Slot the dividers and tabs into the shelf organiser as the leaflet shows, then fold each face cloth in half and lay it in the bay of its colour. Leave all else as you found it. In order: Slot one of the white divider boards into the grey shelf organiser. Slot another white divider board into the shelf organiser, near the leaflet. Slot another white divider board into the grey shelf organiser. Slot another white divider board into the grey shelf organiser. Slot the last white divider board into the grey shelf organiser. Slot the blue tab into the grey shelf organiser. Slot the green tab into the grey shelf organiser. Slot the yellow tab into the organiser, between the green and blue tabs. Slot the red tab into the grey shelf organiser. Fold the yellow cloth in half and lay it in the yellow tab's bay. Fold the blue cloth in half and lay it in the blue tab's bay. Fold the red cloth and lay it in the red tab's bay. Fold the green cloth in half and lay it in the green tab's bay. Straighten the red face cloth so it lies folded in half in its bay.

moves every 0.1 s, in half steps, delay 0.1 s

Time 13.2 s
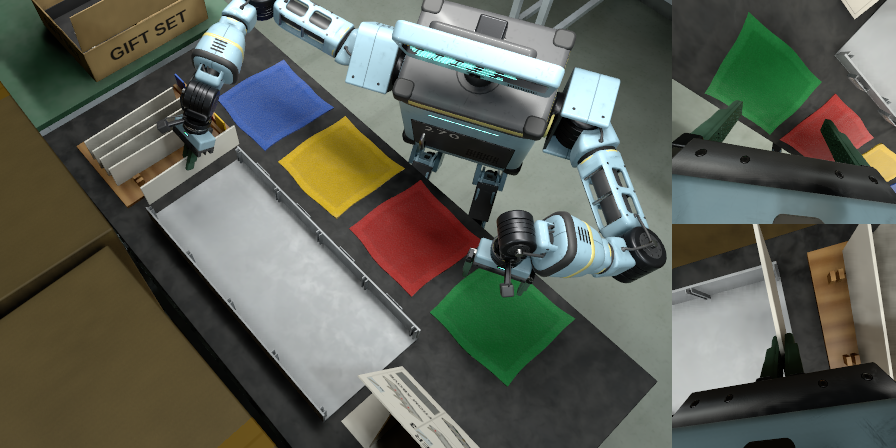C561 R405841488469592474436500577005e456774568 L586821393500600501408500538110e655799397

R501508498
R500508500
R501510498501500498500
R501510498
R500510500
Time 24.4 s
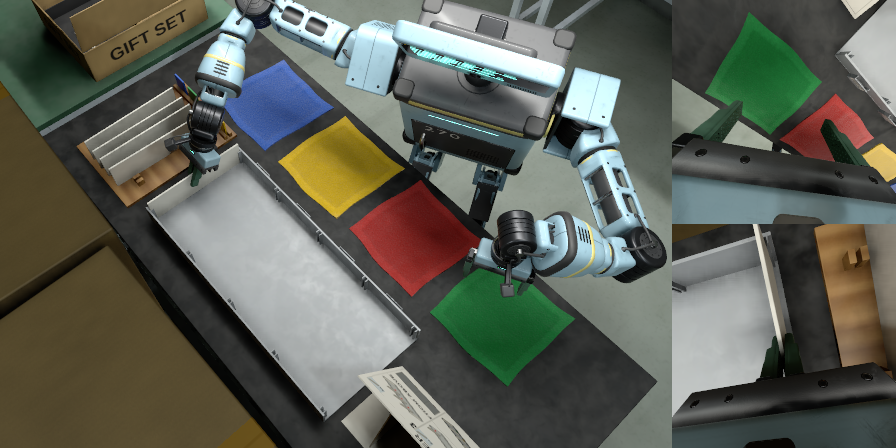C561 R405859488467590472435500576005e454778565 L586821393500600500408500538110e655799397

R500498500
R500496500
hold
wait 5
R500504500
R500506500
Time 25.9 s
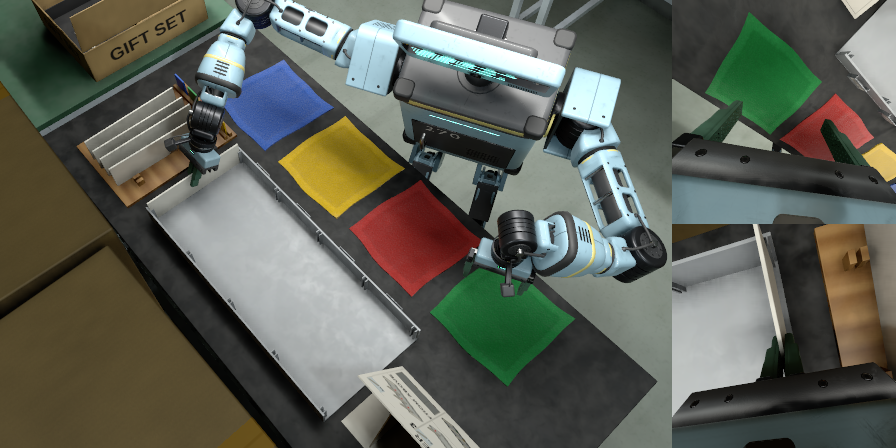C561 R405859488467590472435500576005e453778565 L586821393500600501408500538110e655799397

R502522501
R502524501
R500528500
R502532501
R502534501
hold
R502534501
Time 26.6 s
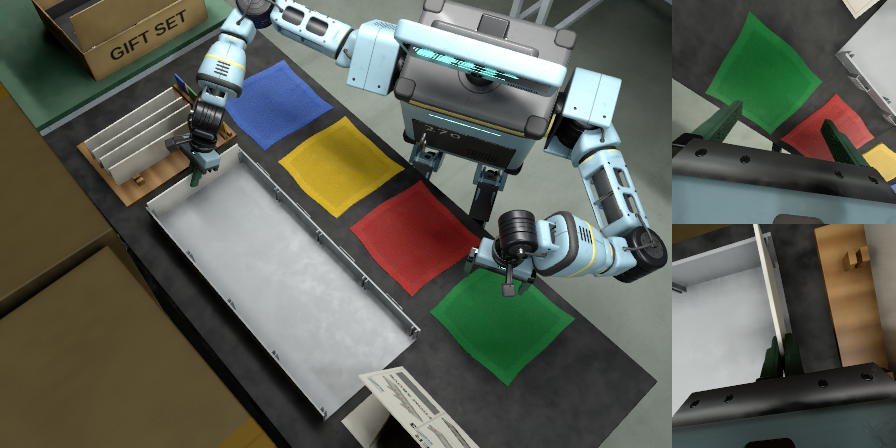C561 R405859487466590472435500576005e453778565 L587821393500600501408500538110e655799397

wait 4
R502530501
R502528501504500495500
R502526501505500494500
R502524501
R502524501505500494500
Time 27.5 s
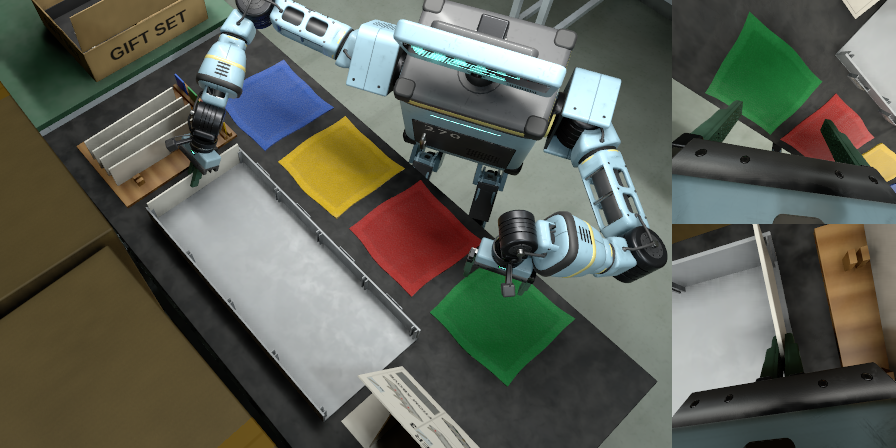C561 R405859488467590472435500576005e453778565 L587821393500600500408500538110e655799397

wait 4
R502520501
R502518501
R502514501
R502510501
R502506501
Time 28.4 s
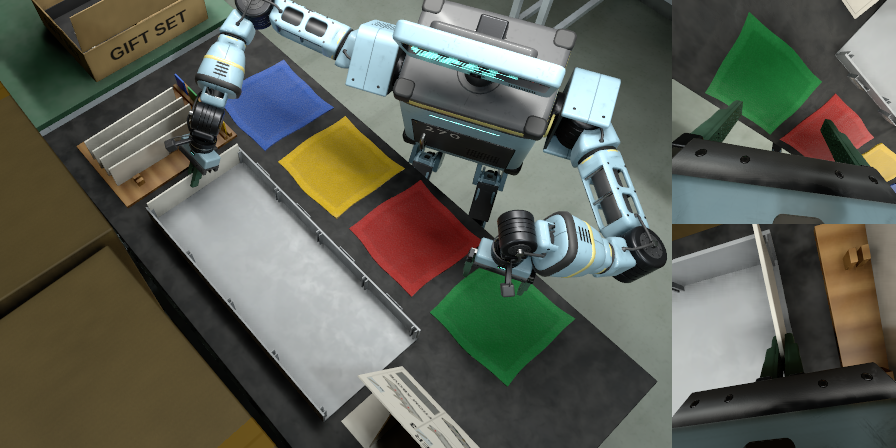C561 R405860488467590473435500576005e453779564 L586821393500600500408500538110e655799397

R502502501
R502498501
R502498501
hold
R500500500
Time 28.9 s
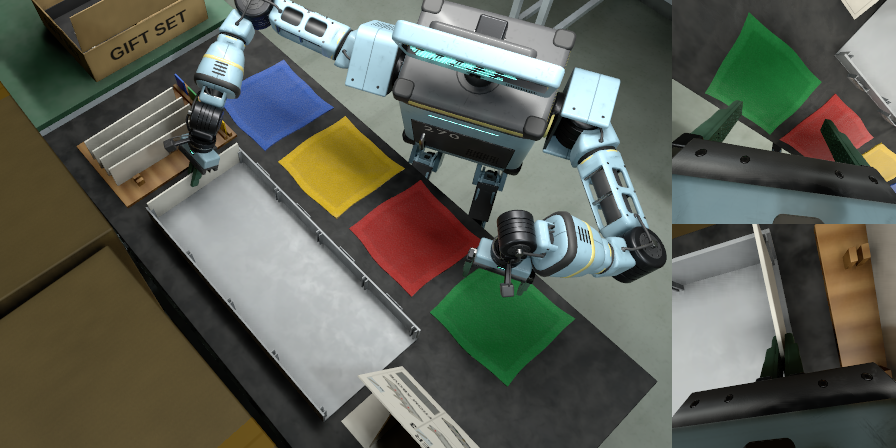C561 R405859488469591474435500576005e453778564 L586821393500600500408500538110e655799397

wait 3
R500502500500500500500
R500502500497500500500
hold
hold
R501500498500500500521
hold
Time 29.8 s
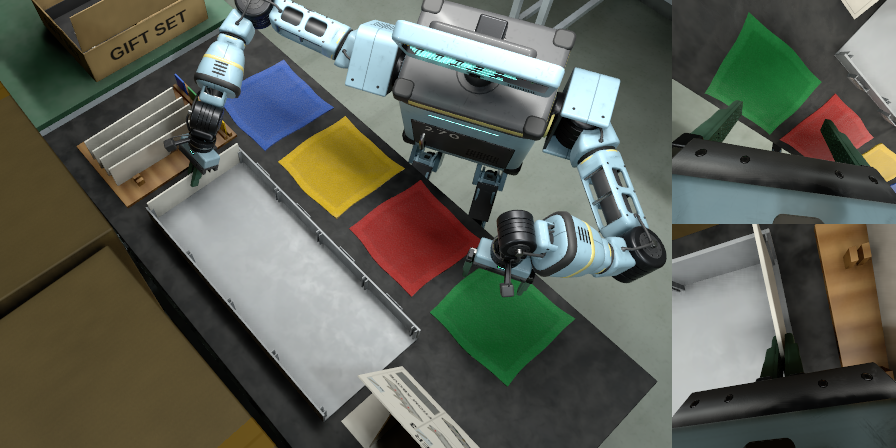C561 R405859488468591473435501576005e453778565 L586821393500600500408500538110e655799397

hold
hold
hold
hold
R499494502
R499484502
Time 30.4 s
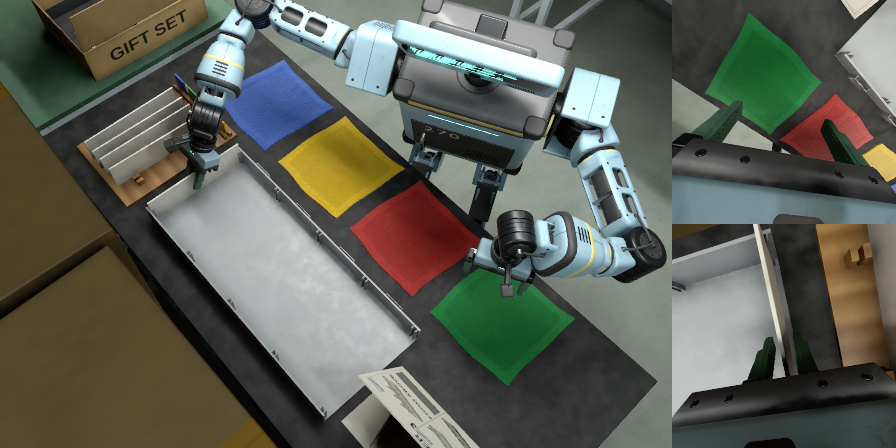C561 R405859488468591473435501576026e454778565 L586821393500600501408500538110e655799397

R500472500
R501464498
R498454499
R499450502
R493452509
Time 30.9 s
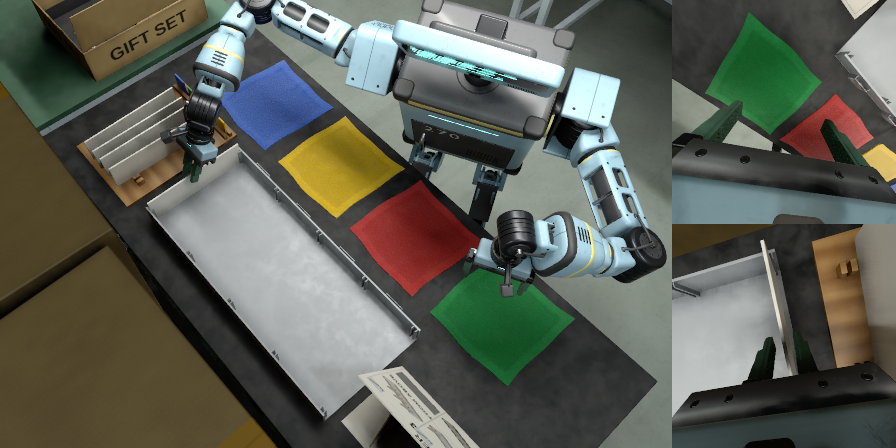C561 R405848488468591472435501576026e456775567 L586821393500600501408500538110e655799397

R485460519500500503500
R474476536499502504500
R466494547498502503500
R461500553e514494518
R461500553498500503500e514498521
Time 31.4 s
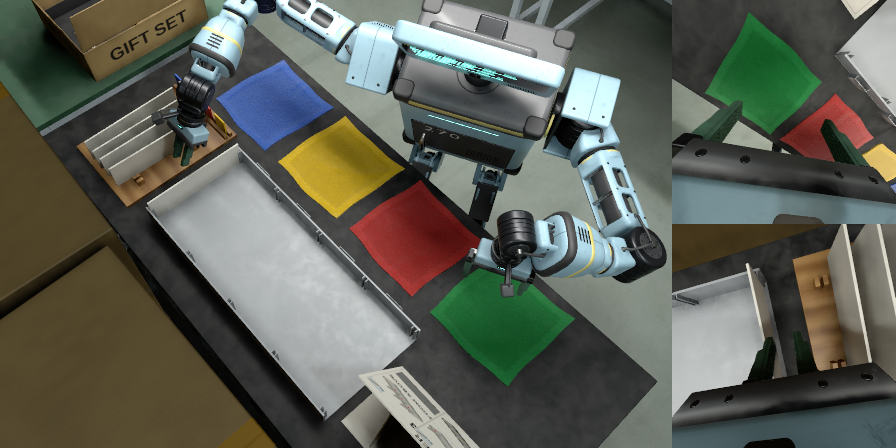C561 R398843498466590472436500577026e459770571 L586821393500600501408500538110e655799397

R461500553496502505500
R461500553498502503500
R462500554498502503500
R462500552498502503500
R463504550498500503500
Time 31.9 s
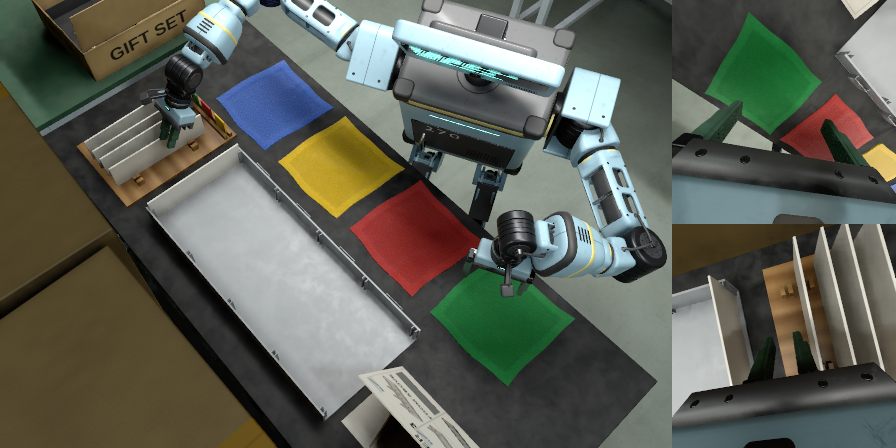C561 R387843512462588470437500578026e463770576 L586821393500600501408500538110e655799397

R468512544498500503500
R481528528
R493542509
R499546502
R500540500
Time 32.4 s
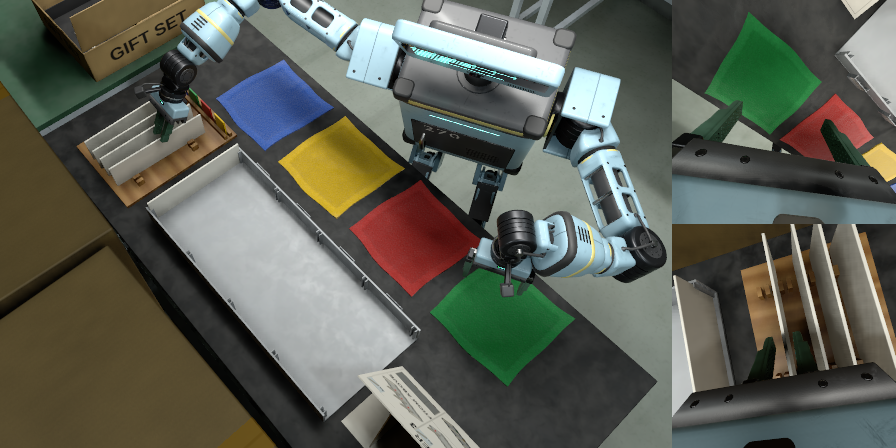C561 R382851519461587469437500578026e461774576 L586821393500600501408500538110e655799397

R500530500
R502522501
hold
R500504500
hold
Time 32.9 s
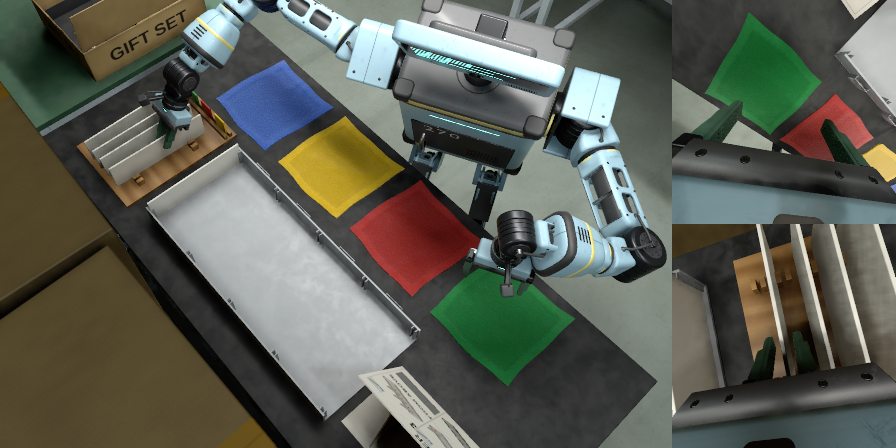C561 R382856519461587469438500578026e460775575 L586821393500600501408500538110e655799397

hold
R500500500500500500474
hold
hold
hold
hold
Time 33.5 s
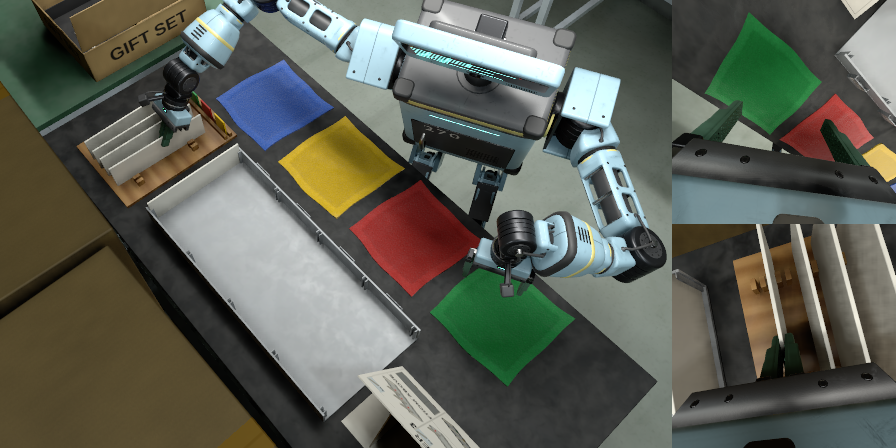C561 R382856519461587469438500578005e460775575 L586821393500600501408500538110e655799397

hold
R500490500
R500478500
R500466500
R501456498
R501444498
R504434495
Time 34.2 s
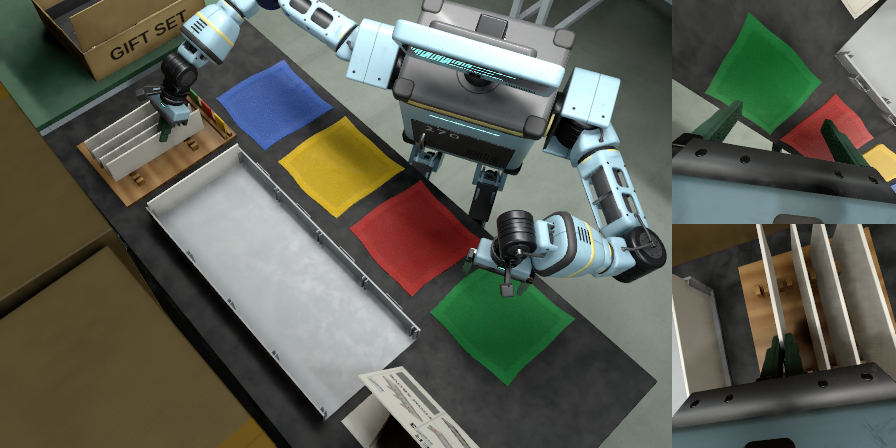C561 R383848519461587469438500578005e463772577 L586821393500600501408500538110e655799397

R509426492
R517422488
R534438473
R550462456501498498500
R563484443502498497500
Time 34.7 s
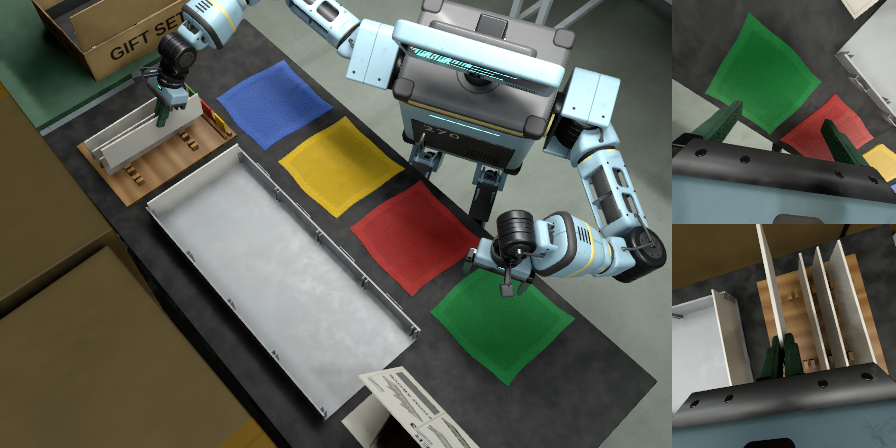C561 R388830514461587469437500578005e467765578 L586821393500600500408500538110e655799397

R572494434502498497500e501486493
R574498431502498497500
R574500431
R571500429500498497500
R568502426
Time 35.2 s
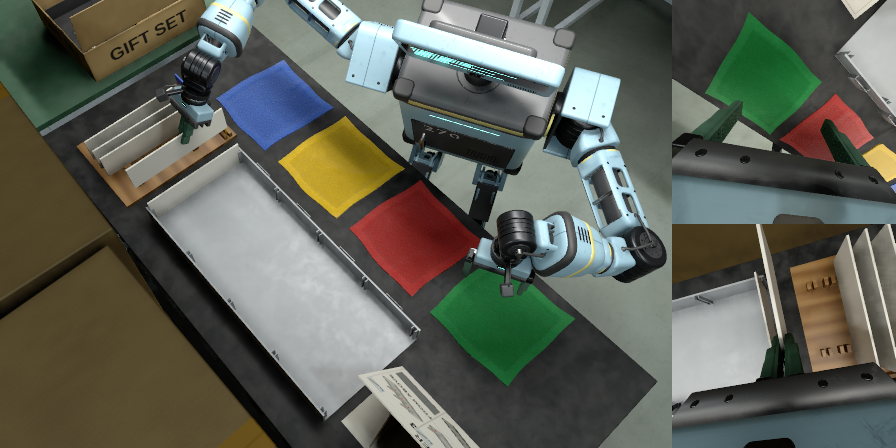C561 R408828496464589471436500577005e465762575 L586821393500600500408500538110e655799397

R567502425
R564502425
R564502425
R565502424
R564502425497500500500
